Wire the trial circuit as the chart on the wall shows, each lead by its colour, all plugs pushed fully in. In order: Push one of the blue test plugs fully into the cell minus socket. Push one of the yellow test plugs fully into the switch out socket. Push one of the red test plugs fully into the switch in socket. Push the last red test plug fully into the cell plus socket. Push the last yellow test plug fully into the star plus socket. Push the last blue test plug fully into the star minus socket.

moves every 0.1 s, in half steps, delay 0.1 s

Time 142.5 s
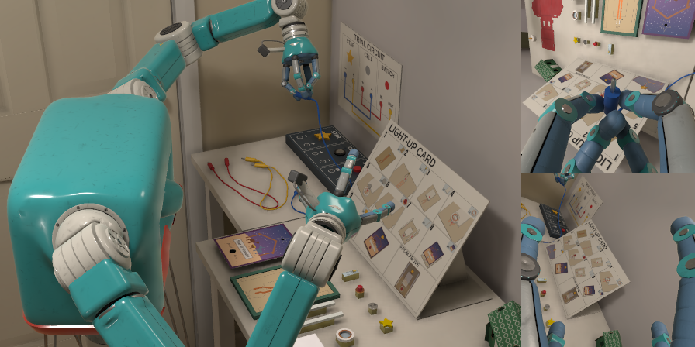C530 R534687550530512595594511469126t500427623i572500623m500572623r428500623e481738476 L525710702518577439409537520000t500519623i513500624m500510606r491500622e449696743

L499502503r502500499
L500508509504502498500e494496501
L499518519509504495500
L497530529514506492500
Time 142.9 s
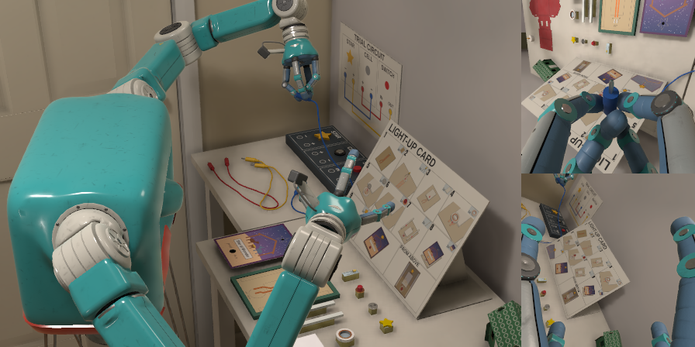C530 R534687550530512595594511469126t500427623i572500623m500572623r428500623e480738476 L525713704518578441410538523000t500518622i513500624m500510606r491500622e448695743

L499542539519508490500
L502552549523510488500
L500562555527512487500
L499566557527514487500
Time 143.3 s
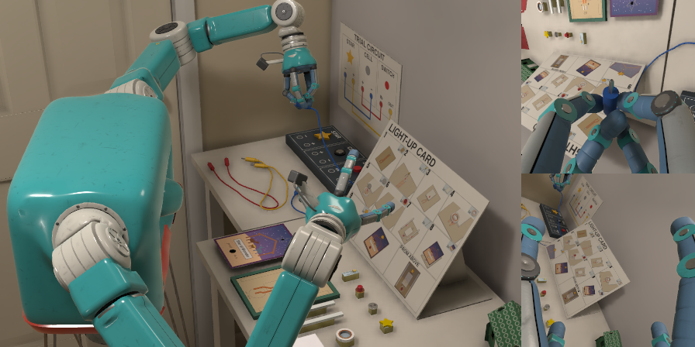C530 R534687550530512595594511469126t500427623i572500623m500572623r428500623e480738476 L525724714521586453416540536000t500518622i513500624m500510606r491500622e444696744

L497562558528518489500
L496558555527520490500
L492556552526522493500
L490554549522524495500
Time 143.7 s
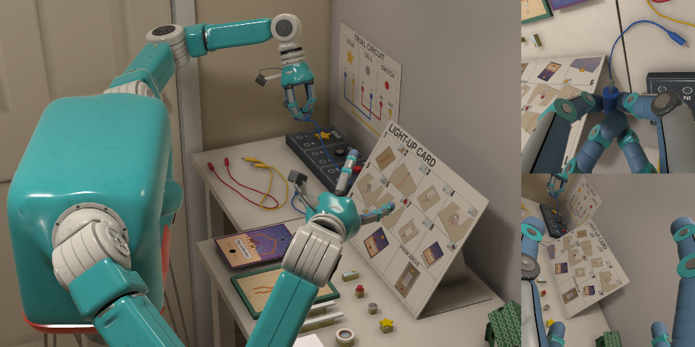C530 R534687550530512595594511469126t500427623i572500623m500572623r428500623e480738476 L525738727521592467425537555000t500518622i513500624m500510606r491500622e442698744

L489550547521526497500
L489548547522528499500
L487546548522530499500
L487548548522530499500
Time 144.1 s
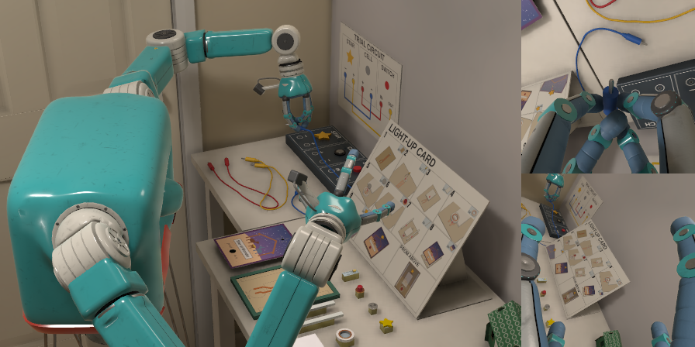C530 R534687550530512595594511469126t500427623i572500623m500572623r428500623e480738476 L522749738516596479439527575000t500518622i513500624m500510606r491500622e441701744

L486546546522530499500
L486548546522530499500e498504501
L486546546520530498500
L487546548519530501500
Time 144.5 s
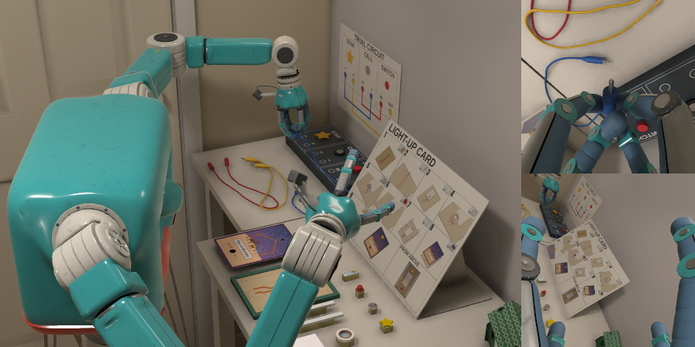C530 R534687550530512595594511469126t500427623i572500623m500572623r428500623e481738475 L519760748513599491458514590000t500518622i513500624m500510606r491500622e441703745

L486544549517530502500
L484544550515532503500
L481544553514532504500
L482542555510534506500
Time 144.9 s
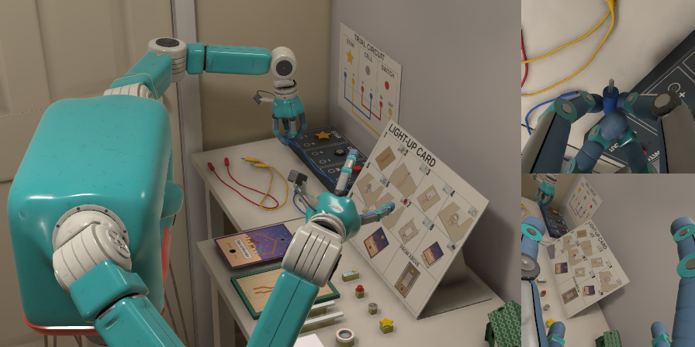C530 R534687550530512595594511469126t500427623i572500623m500572623r428500623e481738475 L516770759509600500480502598000t500518622i513500624m500510606r491500622e441707744

L482542555507534508500
L481540553507532508500
L483538548506528506500
L484536543506524506500
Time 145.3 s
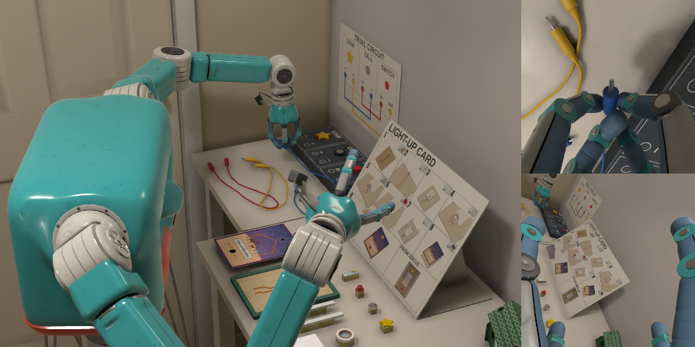C530 R534687550530512595594511469126t500427623i572500623m500572623r428500623e481738475 L512779771504600503503497600000t500518622i513500624m500510606r491500622e444713743

L489530533505520504500
L492524523502514504500
L494514515501508502500
L496510509
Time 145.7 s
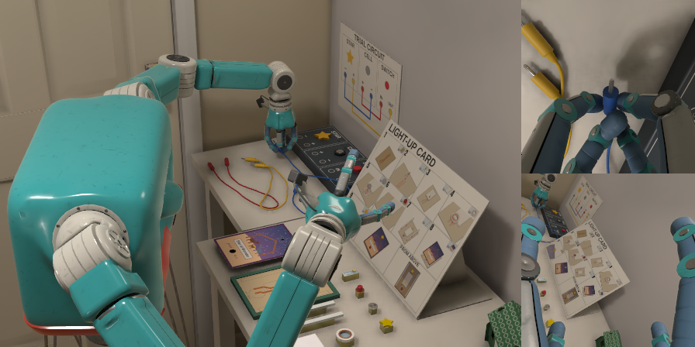C530 R534687550530512595594511469126t500427623i572500623m500572623r428500623e481738475 L510785776501600504515496599000t500518622i513500624m500510606r491500622e447716742

hold
L498500501
hold
hold
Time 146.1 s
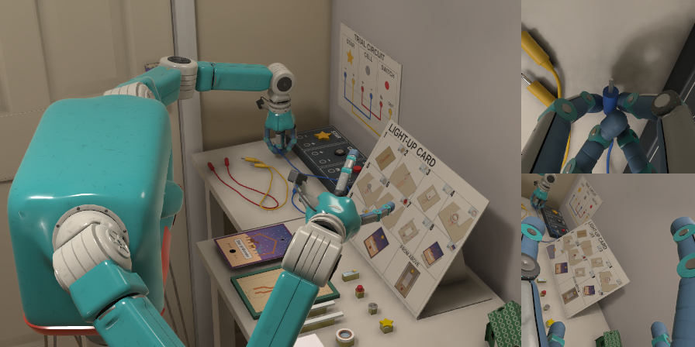C530 R534687550530512595594511469126t500427623i572500623m500572623r428500623e481738475 L510786777501600505515495599000t500518622i513500624m500510606r491500622e447717742

hold
hold
hold
hold
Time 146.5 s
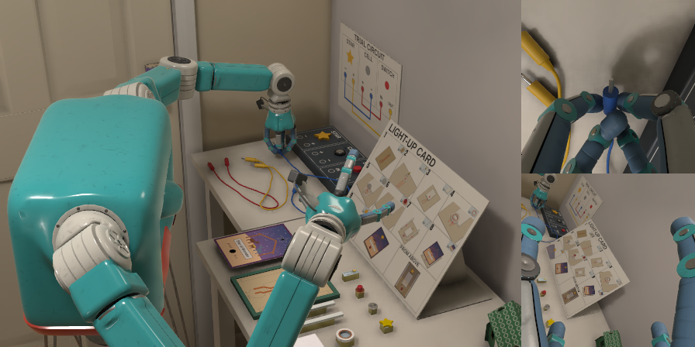C530 R534687550530512595594511469126t500427623i572500623m500572623r428500623e481738475 L510786777501600505515495599000t500518622i513500624m500510606r491500622e447717742

hold
hold
L497498504
L496500509502502499500
